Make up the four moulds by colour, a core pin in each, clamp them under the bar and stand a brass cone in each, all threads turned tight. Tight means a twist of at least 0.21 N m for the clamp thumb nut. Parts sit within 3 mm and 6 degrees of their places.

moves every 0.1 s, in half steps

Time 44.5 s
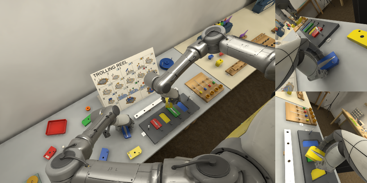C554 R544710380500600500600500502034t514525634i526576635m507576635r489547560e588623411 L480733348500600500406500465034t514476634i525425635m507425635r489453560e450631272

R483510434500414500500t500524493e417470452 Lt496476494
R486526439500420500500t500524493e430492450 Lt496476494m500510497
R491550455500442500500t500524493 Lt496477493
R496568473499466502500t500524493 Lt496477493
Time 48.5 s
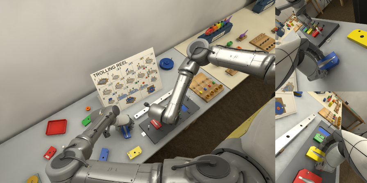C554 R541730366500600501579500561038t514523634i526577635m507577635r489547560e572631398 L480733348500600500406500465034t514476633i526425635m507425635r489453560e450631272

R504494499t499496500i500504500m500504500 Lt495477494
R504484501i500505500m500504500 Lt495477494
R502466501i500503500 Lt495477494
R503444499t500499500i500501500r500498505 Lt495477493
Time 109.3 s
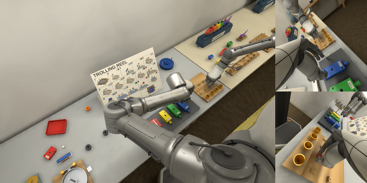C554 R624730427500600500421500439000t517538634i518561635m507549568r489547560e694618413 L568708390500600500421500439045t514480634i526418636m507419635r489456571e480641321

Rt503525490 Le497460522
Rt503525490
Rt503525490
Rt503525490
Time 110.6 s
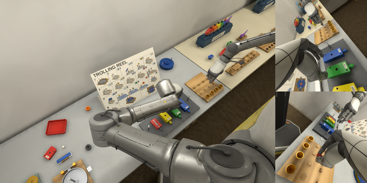C554 R619714423500600501421500439000t517538634i518561635m507549568r489547560e697607412 L549708382500600500435500424048t513482634i526417636m507417635r489456571e468639305

R419470426e476502517 L387502453500464500500
R412490421500502500500 L387502453500464500500
R409498418 L387500453499466502500
R407498416499502502500 L387500451499466502500e474482404
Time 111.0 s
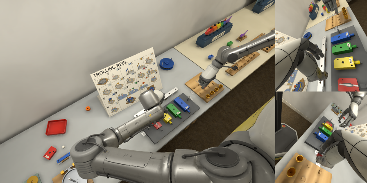C554 R601711407501600500420501440000t517538634i518561635m507549568r489547560e690610416 L524708372501600500457500410049t513482634i526417636m507417635r489456571e459639282

R405498415 L387502451500464500500e479478407
R407498416 L386502451500464500500
R407500416499502502500 L385502453499466502500
R407500416 L387502453499466502500
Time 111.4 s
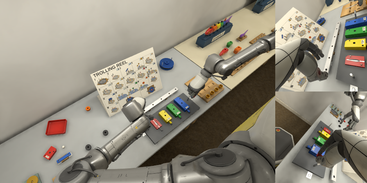C554 R580710390501600500419500441000t517538634i518561635m507549568r489547560e678625420 L499709362501600500482500402049t513482634i526417636m507417635r489456571e456634261

R409500416501502503500 L387502453500464500500
R409498418501504503500 L387502451500464500500
R409498418 L387500451499466502500
R409500418 L387500453499466502500e501472452
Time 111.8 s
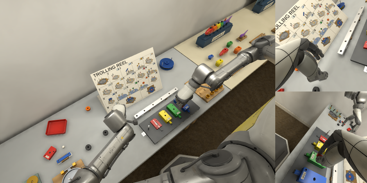C554 R560711372500600500418500443000t517538634i518561635m507549568r489547560e660644419 L474709352501600500508500400049t513482634i526417636m507417635r489456571e456629246

R407500418 L387500453499464502500e503476459
R409500418499502502500 L389500454500464500500e503478463
R414506420 L389500454500466500500
R423516427501502503500 L389500454499466502500
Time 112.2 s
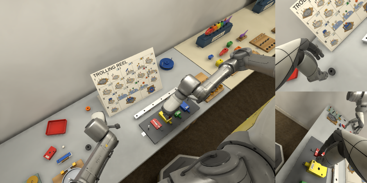C554 R540711355500600500418500443000t517538634i518561635m507549568r489547560e636658412 L449710343501600500534500406049t513482634i526417636m507417635r489456571e456624237

R445540449 L391500453499464502500
R473562472 L391498455501464503500
R493562489 L391498455499466502500
R503548499 L390498456499466502500e496492505
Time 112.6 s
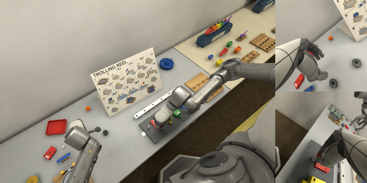C554 R531722347500600500417500444000t517538634i518561635m507549568r489547560e628667404 L424710332501600500557499418049t513482634i526417636m507417635r489456571e457622233

R506528502 L390498456499464502500
L388500456499464502500
L389500454499464502500
L391500455499466504500
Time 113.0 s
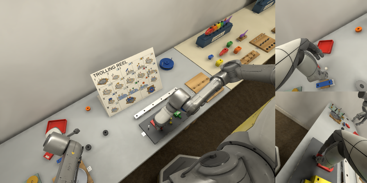C554 R531726347499600500417500444000t517538634i518561635m507549568r489547560e629669403 L399711323501600501577499436049t513482634i526417636m507417635r489456571e456621235

L394506458499466504500
L403518461499468502500
L433540472499478502500
L464560487499488502500e504550547
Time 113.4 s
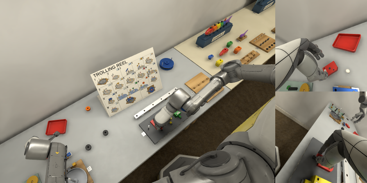C554 R531726347499600500417499444000t517538634i518561635m507549568r489547560e629669403 L379715314501600501589499455049t513482634i526417636m507417635r489456571e456627242

L489562496e505548544
L502548501
L508526501
L506508500
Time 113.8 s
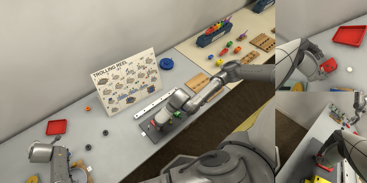C554 R531726347499600500417500444000t517538634i518561635m507549568r489547560e629669403 L377726314501600501590499456049t513482634i526417636m507417635r489456571e457634247

L504498501499500502500
hold
hold
hold
hold
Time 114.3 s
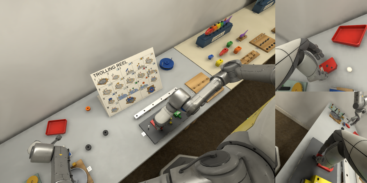C554 R531726347499600500417500444000t517538634i518561635m507549568r489547560e629669403 L377726314500600500590500456049t513482634i526417636m507417635r489456571e457635248

L506496502
R506500502 L508494502
hold
hold
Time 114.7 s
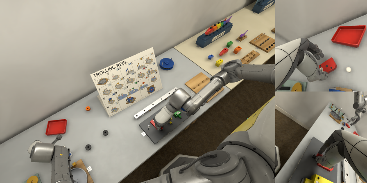C554 R532726348499600500417499444000t517538634i518561635m507549568r489547560e630668403 L377726314500600500590500457049t513482634i526417636m507417635r489456571e457634247

hold
R502502501496486494500 L503512499
R502506501492474491500 L503526499t500498500i500502500m500501500
R499508502490480491500 L502532501498500499500t501495500i500505500m500505500
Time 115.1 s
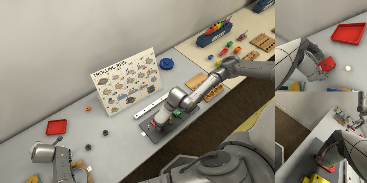C554 R532727348504600497424501435000t517538634i518561635m507549568r489547560e625664407 L377730314500600500590500456047t513481634i526418636m507417635r489456571e458637249

R499508502492494493500 L504528501i500505500
R502502501494506494500 L504512499t501496500i500506500m500505500
R504498501494514494500 Lt500501500i500506500m500505500
R504498501493516496500 Li500506500m500505500
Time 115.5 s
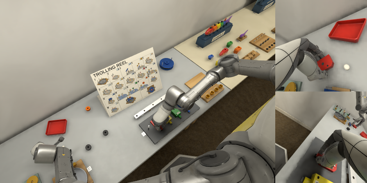C554 R532728348508599491421501439000t517538634i518561635m507549568r489547560e624662408 L377733314501600499590499456038t514479634i526424636m507424635r489456571e458639251

R502500501493518496500 Li500500499m500505500
R502502501493518496500 Lm500505500
R501500503495514496500 Lt500494499i500504499m499502499
R502502501498504499500 L504498499t501483497i499510498m499506497r500500497
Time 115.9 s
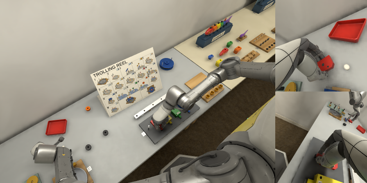C554 R532728348510599486415501448000t517538634i518561635m507549568r489547560e626665406 L377733314501600499590499456037t514480634i526426635m507426635r489456571e458639251

R503504499502494501500 Lt502473494i498514497m499510496
Lt502472493i498514497m500512496r500500497
Lt502472493r500500497
Lt502473493r500500497
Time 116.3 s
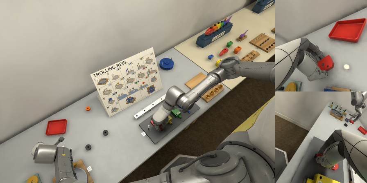C554 R532729348510599487416501445000t517538634i518561635m507549568r489547560e625665406 L377733314501600500590499456034t514478634i525427635m507427635r489456567e458639251

Lt502473493r500500497
Rt504519493i502482492 L504494499t502473493r500499497
Rt502507498i501494498 L504480499t502474493r500499497
Rt500499500i501500500 L504460499t502474493r500499497
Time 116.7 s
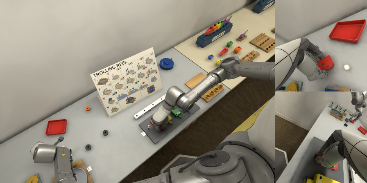C554 R531729348510599487416501445001t516538634i517562635m507549568r489547560e625665406 L377731314501600499590499456034t514478634i526427636m507427635r489455563e458639250

R504498499i501500500 L506430500500504500500t502475494r500499497
Rt500499500i500501500 L516408503500514500500t501475494m499511496
L539410508500536500500t501475494r500499499e486418460
Rt500498500i500502500 L562428516500558500500t501475494e488414467
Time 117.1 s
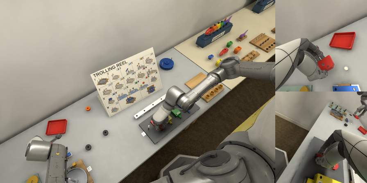C554 R532729348510599487416501445004t516536634i518563636m507549568r489547560e626665406 L383714316500600499580500440034t514478634i525427636m507427635r489454561e455625242

R503496499t499494500i499507500m500499503r500499503 L572456517501568498500t501475494
R502494501m500499505r500497506 L574480519501570498500t501475494
R502488501t500497500m500499508r500497507 L568492518501568498500t501475494
R502478501i499501500m500499507r500498507 L564494516501562498500t501475494
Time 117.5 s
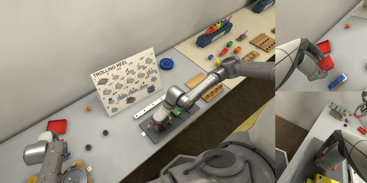C554 R532727348510599487416501445012t515531634i517570636m507547574r489544567e626664406 L396711319500600499542500409034t514478634i525427636m507427635r489454561e453611240

R503470499m499501504 L563494518500558500500t501476494e499508504
R507450504m499500502r500500503 L572494519500564500500t501476494e504536493
R513422512502500501500m500500502 L582496520501576498500t501476494e503544503
R528418536502504501500m500500502 L587494524501584498500t501475494i499513496e501542517
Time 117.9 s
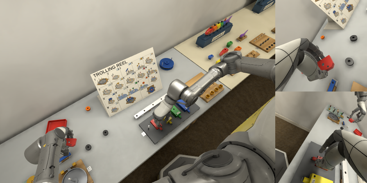C554 R533714350509599488416501446012t515531634i516570636m507547578r489544571e626659410 L412710323499600500492500400034t514478634i525428635m507427635r489454561e454614239

R548436568502510501500m500500502 L590496527501586498500t501475494e496540532
R563460592503512503500m500500502 L588496528499586497500t501476494e497534541
R570482602504514501500 L588496526499586497500t501475494e494532553
R573492605504514501500 L589496524501586498500t501475494e495528555
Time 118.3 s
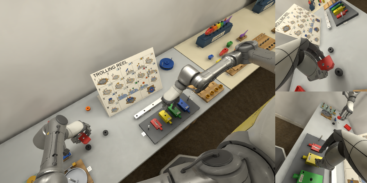C554 R546707370507599490411501454012t515531634i516570636m507547580r489544571e644649418 L430710329499600500434499425034t514478634i526428635m507427635r489454561e454620245

R574496603504514501500 L587498524501586498500t501475494e498528558
R572494603506514502500 L587496524499584497500t501475494e498524566
R571496605506514502500 L586496526498584499500t501475494e498522571
R573496607506514502500 L586498526498586499500t501475494e500520573
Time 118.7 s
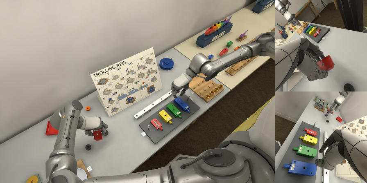C554 R561706393504600493407501464012t515531634i516570636m507547580r489544571e665637421 L448710334499600501403499478034t514478634i526428635m507427635r489454561e453624256

R573496605504514501500 L589498524498586499500t501475494e501516576
R573496605504514501500 L589498524498586499500t500475494
R571494605506514502500 L587498524500586500500t500475494
R572494603506516500500 L587498524500584500500t500475494e511512585
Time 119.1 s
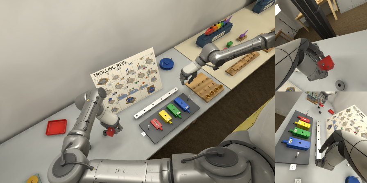C554 R577705416501600496403500474012t515531634i516570636m507547580r489544571e680624419 L466710339499600501408499540034t514478634i526428635m507427635r489454561e454627270

R572494603506516500500 L587498524498584499500t500475494e513504590
R570494602506514502500 L587498524498586499500t500475494m500510497e518508588
R567496599506512502500 L585498523500584500500t500475494e522514583
R554494580504512501500 L585498523500584500500t500475493e526514582
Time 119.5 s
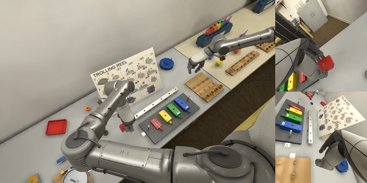C554 R592705438500600499401500485012t515531634i516570636m507547580r489544571e689615417 L484710344500600501450499587034t514478634i526428635m508427635r489454561e457629287

R537494554502508501500 L586498521500584500500t500475494m499510496e529504587
R521496528503504499500 L586498521500584500500t500475494e532480598
R508498509 L584498520500582500500t500476494e537462606
L582496520500582500500t500475494e544462604
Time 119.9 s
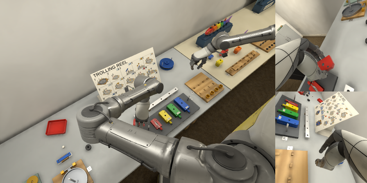C554 R595704444500600500401500487012t515531634i516570636m507547580r489544571e690613416 L503710349500600501511499599034t514478634i526428635m507427635r489454561e464625307

L584496520500584500500t500475494e554460606
L584498520500582500500t500475494e561472597
L582500520500582500500t500475494e570466596
L568520516500570500500t500475494e564486575
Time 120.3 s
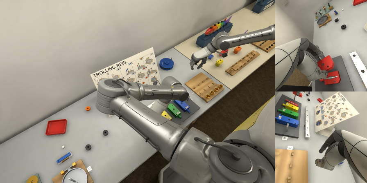C554 R596704444500600500401500487012t515531634i516570636m507547580r489544571e690613416 L521711354500600500567500574034t514478634i526428635m507427635r489454561e477618328

L547548511500548500500t501475494e552522546
L526558504501526498500t501475494i497513496
L509550499t501475494
L501532496t501475494
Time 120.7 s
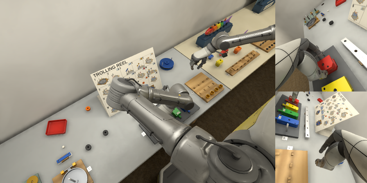C554 R595704444500600500401500487012t515531634i516570636m507547580r489544571e690613416 L526722355500600500579500561034t514478634i525428635m507427635r489454561e485623335

Lt500475494
L499500496t500475494
Lt500475494
Lt500475494
L499498497t500475494
